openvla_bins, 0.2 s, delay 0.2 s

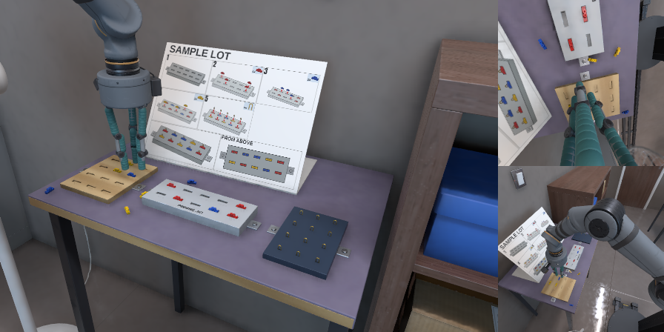R -255 -10 834, -4 89 46, 8 46 -88, 26. Base. Camera 441, 4 -89 -46

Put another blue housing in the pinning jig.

127 128 129 128 128 128 51 128 128 128
